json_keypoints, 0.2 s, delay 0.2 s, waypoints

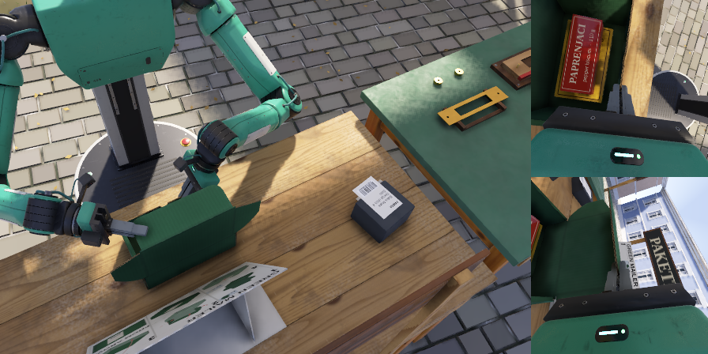R 676 -112 1017, 55 83 -6, 10 1 100, 2. L 530 23 855, 3 -51 -86, -100 -8 1, 3. Camera 1195 -129 1935, -49 29 -83, 44 90 5
{"right": {"points": [609.0, -211.4, 1024.1, 674.5, -111.9, 1005.8, 676.6, -111.7, 1028.2]}, "left": {"points": [525.9, 84.6, 957.5, 518.5, 22.3, 854.6, 541.1, 24.0, 854.4]}}

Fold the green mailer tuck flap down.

{"right": {"points": [609.9, -209.9, 1006.0, 676.8, -110.3, 989.5, 676.6, -110.1, 1022.0]}, "left": {"points": [526.5, 84.7, 957.3, 518.4, 22.3, 854.5, 541.3, 23.9, 854.3]}}
